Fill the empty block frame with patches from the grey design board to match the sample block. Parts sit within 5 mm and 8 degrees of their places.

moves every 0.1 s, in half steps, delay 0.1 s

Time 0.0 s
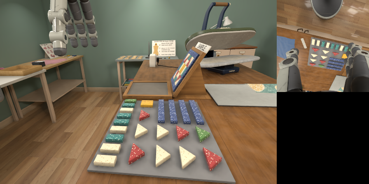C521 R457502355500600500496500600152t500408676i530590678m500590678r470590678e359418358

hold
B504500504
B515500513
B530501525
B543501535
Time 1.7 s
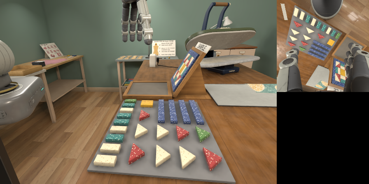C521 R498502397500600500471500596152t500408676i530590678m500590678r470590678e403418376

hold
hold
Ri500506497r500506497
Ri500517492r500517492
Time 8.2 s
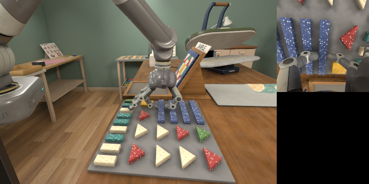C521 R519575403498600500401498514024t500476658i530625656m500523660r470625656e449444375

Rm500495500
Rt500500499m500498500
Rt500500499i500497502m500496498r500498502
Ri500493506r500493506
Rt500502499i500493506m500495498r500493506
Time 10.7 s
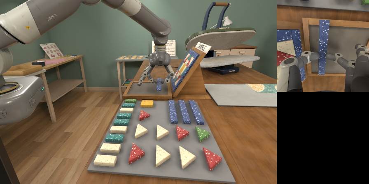C521 R525567468498600500401498514018t500478658i530607670m500519660r470607669e456464410

R502508526
R503504511
hold
R500500500
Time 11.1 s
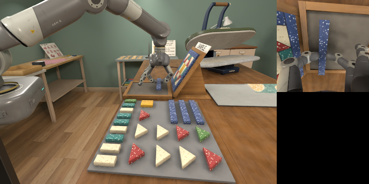C521 R526569473498600500401498514018t500478658i530607670m500519660r470607669e456467412

hold
hold
hold
R502500501t500502499i500501499r500501500
R503502503i500503498m500497498r500503499
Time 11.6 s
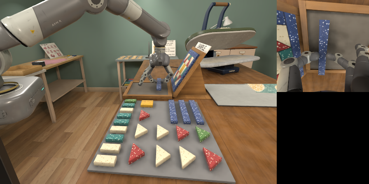C521 R525569473498600500401498514018t500478658i530607670m500519660r470607669e456467412

R503506503i500505497m500498499r500504498
R501508503t500501499i500506496r500505497
R499510502503500499500i500505496r500505496
R500512500i500504497r500505496
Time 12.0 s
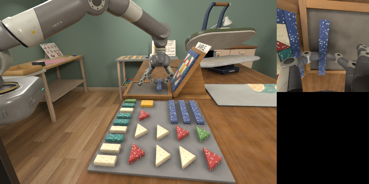C521 R526571474498600500401498514018t500478658i530612667m500519660r470612667e457468413

R499514497t500501500i500504497r500504497
R500514500
R500510500i500503498r500502498
R500504500r500502499
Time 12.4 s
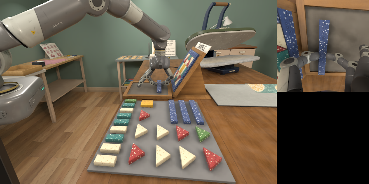C521 R526574474499600501401498514018t500478658i530617664m500519660r470617663e457469413

R500502500
Ri500501499r500501499
Rr500502498
hold
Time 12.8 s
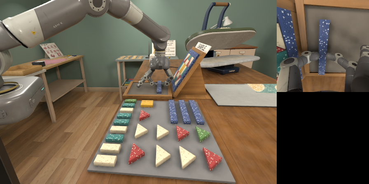C521 R526574474499600501401498514018t500478658i530619662m500519660r470617663e457469413

Rm500499500r500504497
Rt500501500r500501499
Rt500499500m500501500r500499500
R500494500t500498500i500499501m500502500r500499501
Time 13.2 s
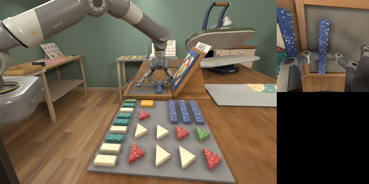C521 R526574474499600501401498514018t500478658i530619661m500519660r470618663e457469413

R498488499
R489488501t500499500i500502498r500503498
R476492503499500502500i500504497r500504496
R456496505t500501500i500505496r500505495
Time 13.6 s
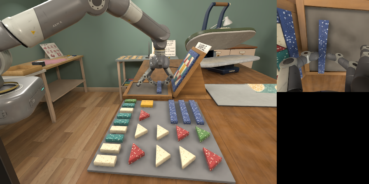C521 R524572474498600501401498514021t500476658i530619661m500521661r470619662e456467412

R443500507499500502500r500505496
R439498508499500504500i500501499r500505496
R443500507i500501499e477472505
R461510504i500502498r500504496
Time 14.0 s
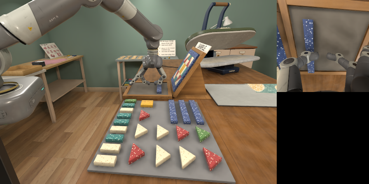C521 R512572476497600501401497514020t500477658i530623659m500521661r470621660e451459412

R476516503499500502500
R491518501i500503497
R500516500
R507508498
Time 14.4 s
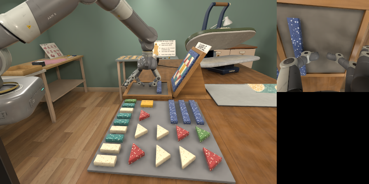C521 R508575476496600500401496514020t500477658i530622659m500521661r470624657e451460413

R516502497
R525500495
R528500496
R528500496
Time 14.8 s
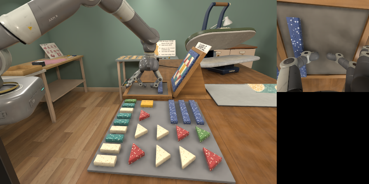C521 R512576476496600500401496514020t500477658i530622659m500521661r470624657e453463413

R525500495
R520500496
R515500498
R511500499
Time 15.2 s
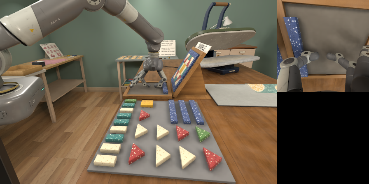C521 R517576475496600500401496514020t500477658i530622659m500521661r470624657e455466413

R507500498
hold
Rt500499500
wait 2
Rt500498500
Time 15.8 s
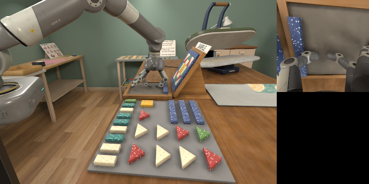C521 R518576475496600500401496514019t500478657i530622659m500521661r470624657e455466413

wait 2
R500490500t500496501m500502500
R501478498t500495501
R500468494t500497501
R498462485t500499500
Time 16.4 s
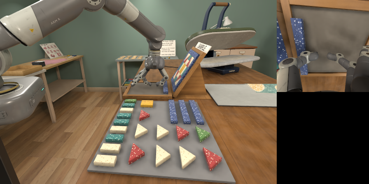C521 R518572474496600501401496514025t500474658i530622659m500522661r470624657e454464412

R498468466t500501500
R498476445
R501486423500500500500
R504494409
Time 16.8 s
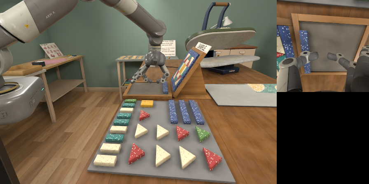C521 R518566463496600501401496514024t500475658i530622659m500523661r470624657e452456404

R511500399500500500500
R517500394
R523500394
R527500395
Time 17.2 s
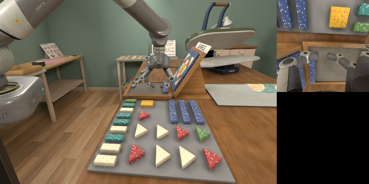C521 R521566440497600501401497513024t500475658i530622659m500523661r470624657e451449391

R533500397498500499500
R536500398
R542504400
R546510401
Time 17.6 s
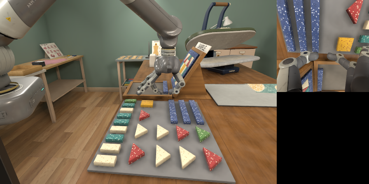C521 R529566417497600500401497513024t500475658i530622659m500523661r470624657e453449381

R546514408501500498500
R542518419
R536516434e520524462
R530514451e518522470
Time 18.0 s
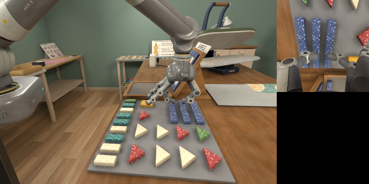C521 R538570399498600501401498513024t500475658i530622659m500523661r470624657e457454372

R521510467e510514482
R510506482e505508491
R504502493e501504496
hold
